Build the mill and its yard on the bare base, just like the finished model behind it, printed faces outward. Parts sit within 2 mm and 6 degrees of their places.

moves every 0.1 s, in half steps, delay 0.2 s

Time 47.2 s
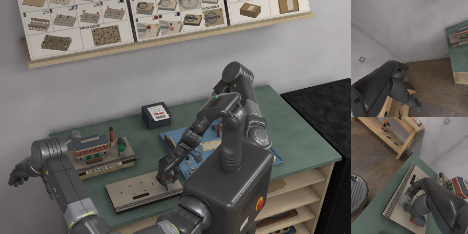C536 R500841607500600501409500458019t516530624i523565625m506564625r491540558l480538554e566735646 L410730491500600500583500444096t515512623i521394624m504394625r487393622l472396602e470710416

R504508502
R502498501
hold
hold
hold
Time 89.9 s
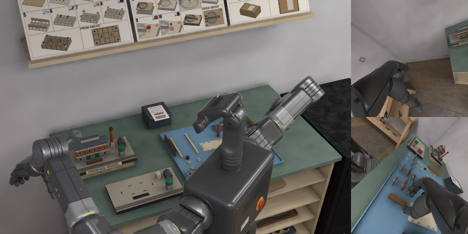C536 R597843664500600500405500469030t515524624i523569625m506569625r490541566l479539559e628739625 L410730491500600500583500444096t515512623i521394624m504394625r487393622l472396602e470710416

R497522501
R498516499
hold
hold
hold
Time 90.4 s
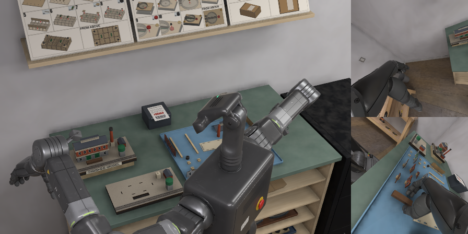C536 R597850664500600500405500470030t515524624i523569625m506569625r490541566l479539559e627743628 L410730491500600500583500444096t515512623i521394624m504394625r487393622l472396602e470710416

Rt500505500i500496500m500495500
hold
Rm500495500
Rt500504500i500496500m500495500
Rt500504500i500496500m500495500
Ri500496500m500495500
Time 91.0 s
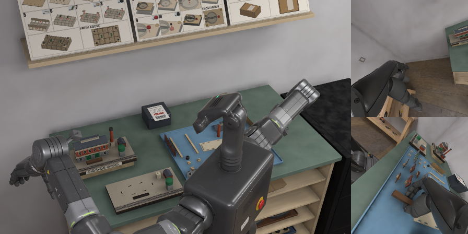C536 R597850664500600500405500470021t515529624i523565625m506564625r490541566l479539559e627743628 L410730491500600500583500444096t515512623i521394624m504394625r487393622l472396602e470710416

Rt499504500i500496500m500495500
Rt499500500i500496500m500499500
R498496499i500496500
R498492499t500505499i500499500m500497499
R497484501t501510497i500499499m500495498r500500497l500500498
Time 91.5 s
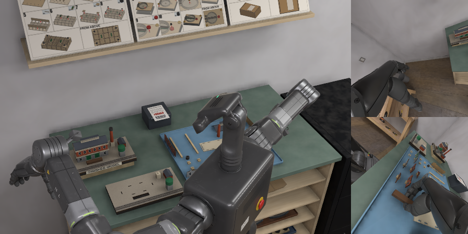C536 R597850664500600500405500470014t515531625i524560625m506560626r490541566l479539559e627743627 L410730491500600500583500444096t515512623i521394624m504394625r487393622l472396602e470710416

R497476501t502512497m500494498
R497470501t501511497i499496499l501500497
R498468499i499495499m499494498r500500497
R498472499t500509498l501500498
Rr500500497l500500498
